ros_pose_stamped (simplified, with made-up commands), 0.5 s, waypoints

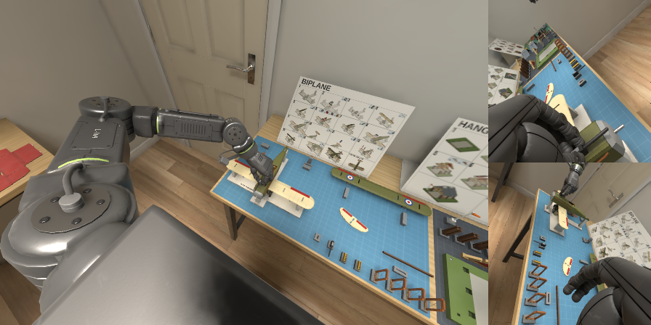R 301 -449 1045, 0 0 -100, 50 87 0, 50, tips 13 8 104, 20 70 105, 5 70 105, -8 34 55, -18 33 50. L 412 157 922, 1 -3 -100, -8 100 -3, 2, tips 13 -32 104, 21 -46 106, 5 -47 104, -9 -36 47, -18 -35 43. Base. Head 32 53. Camera 114 38 1435, 52 32 -79, 52 -85 0
right_pose: {position: {x: 0.3008, y: -0.4495, z: 1.0450}, orientation: {x: -0.259, y: -0.966, z: 0.002, w: 0.002}}
right_gripper: {position: 0.0499}
right_thumb: {thumb_x: 0.0125, thumb_y: 0.0078, thumb_z: 0.1042}
right_index: {index_x: 0.0197, index_y: 0.0701, index_z: 0.1053}
right_middle: {middle_x: 0.0049, middle_y: 0.0704, middle_z: 0.1049}
right_ring: {ring_x: -0.0080, ring_y: 0.0338, ring_z: 0.0555}
right_little: {little_x: -0.0180, little_y: 0.0329, little_z: 0.0499}
left_pose: {position: {x: 0.4124, y: 0.1567, z: 0.9219}, orientation: {x: -0.039, y: 0.999, z: -0.014, w: 0.004}}
left_gripper: {position: 0.0015}
left_thumb: {thumb_x: 0.0129, thumb_y: -0.0324, thumb_z: 0.1040}
left_index: {index_x: 0.0207, index_y: -0.0461, index_z: 0.1055}
left_middle: {middle_x: 0.0046, middle_y: -0.0469, middle_z: 0.1044}
left_ring: {ring_x: -0.0089, ring_y: -0.0356, ring_z: 0.0473}
left_little: {little_x: -0.0184, little_y: -0.0352, little_z: 0.0430}
base: {forward: 0.0000, left: 0.0000, turn_left: 0.000}
head: {pan: 0.552, tilt: 0.916}

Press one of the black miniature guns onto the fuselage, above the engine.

right_pose: {position: {x: 0.3013, y: -0.4494, z: 1.0451}, orientation: {x: -0.260, y: -0.965, z: 0.002, w: -0.001}}
right_gripper: {position: 0.0503}
right_thumb: {thumb_x: 0.0125, thumb_y: 0.0079, thumb_z: 0.1042}
right_index: {index_x: 0.0194, index_y: 0.0706, index_z: 0.1053}
right_middle: {middle_x: 0.0059, middle_y: 0.0705, middle_z: 0.1049}
right_ring: {ring_x: -0.0080, ring_y: 0.0338, ring_z: 0.0547}
right_little: {little_x: -0.0179, little_y: 0.0329, little_z: 0.0500}
left_pose: {position: {x: 0.4124, y: 0.1567, z: 0.9239}, orientation: {x: -0.034, y: 0.999, z: -0.008, w: 0.007}}
left_gripper: {position: 0.0000}
left_thumb: {thumb_x: 0.0129, thumb_y: -0.0343, thumb_z: 0.1031}
left_index: {index_x: 0.0201, index_y: -0.0455, index_z: 0.1052}
left_middle: {middle_x: 0.0046, middle_y: -0.0463, middle_z: 0.1044}
left_ring: {ring_x: -0.0091, ring_y: -0.0358, ring_z: 0.0470}
left_little: {little_x: -0.0178, little_y: -0.0344, little_z: 0.0435}
base: {forward: -0.0002, left: -0.0006, turn_left: 0.001}
head: {pan: 0.544, tilt: 0.915}
